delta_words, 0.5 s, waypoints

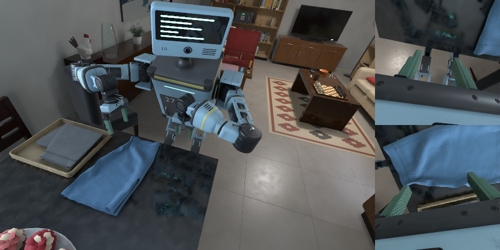R -274 589 739, 16 98 -13, -31 -7 -95, 110. L 41 661 786, 4 99 10, -95 0 31, 60. Base. Camera 1610, 6 60 80, 100 -10 0

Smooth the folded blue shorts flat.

R right 44 down 159 away 37 tipaway 7 cw 1 tipleft 9 L right 0 B500500500
